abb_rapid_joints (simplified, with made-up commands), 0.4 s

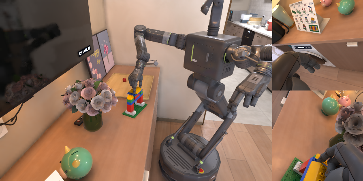R joints 108 55 -121 122 -123 44 -125, 443 -171 166, 0 -1 -100, 89 46 0, 41, tips 15 9 125, 15 86 127, 7 44 70, -10 41 61, -21 40 56. L joints 43 109 -29 124 93 -59 28, 359 419 327, 0 -1 -100, -100 0 0, 77, tips 15 0 124, 24 -93 126, 6 -93 125, -10 -40 66, -21 -39 60. Torso joints 296. Base. Camera 983 671 692, -47 -75 -47, -84 54 0
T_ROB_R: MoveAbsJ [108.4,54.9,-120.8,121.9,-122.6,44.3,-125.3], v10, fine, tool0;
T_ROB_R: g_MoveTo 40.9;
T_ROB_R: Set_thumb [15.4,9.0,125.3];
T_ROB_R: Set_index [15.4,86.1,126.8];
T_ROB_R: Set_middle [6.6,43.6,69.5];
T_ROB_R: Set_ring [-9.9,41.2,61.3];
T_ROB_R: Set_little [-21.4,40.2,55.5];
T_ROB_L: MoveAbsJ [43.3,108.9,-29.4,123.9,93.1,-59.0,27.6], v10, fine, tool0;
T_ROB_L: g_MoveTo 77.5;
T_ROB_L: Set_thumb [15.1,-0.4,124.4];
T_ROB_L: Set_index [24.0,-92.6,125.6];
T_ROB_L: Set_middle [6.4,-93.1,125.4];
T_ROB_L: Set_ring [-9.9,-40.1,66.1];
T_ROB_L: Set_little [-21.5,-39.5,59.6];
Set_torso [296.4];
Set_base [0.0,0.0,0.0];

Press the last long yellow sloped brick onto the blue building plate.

T_ROB_R: MoveAbsJ [107.4,54.8,-120.9,121.7,-123.9,43.9,-124.7], v10, fine, tool0;
T_ROB_R: g_MoveTo 25.2;
T_ROB_R: Set_thumb [15.8,19.5,122.4];
T_ROB_R: Set_index [16.1,77.4,126.4];
T_ROB_R: Set_middle [6.6,43.6,68.5];
T_ROB_R: Set_ring [-10.0,41.5,61.0];
T_ROB_R: Set_little [-21.0,40.2,55.1];
T_ROB_L: MoveAbsJ [43.2,108.8,-29.2,123.8,93.1,-59.1,27.7], v10, fine, tool0;
T_ROB_L: g_MoveTo 77.2;
T_ROB_L: Set_thumb [15.2,0.0,124.5];
T_ROB_L: Set_index [24.2,-93.2,125.6];
T_ROB_L: Set_middle [6.4,-93.3,125.4];
T_ROB_L: Set_ring [-9.9,-40.2,65.4];
T_ROB_L: Set_little [-21.0,-39.5,59.3];
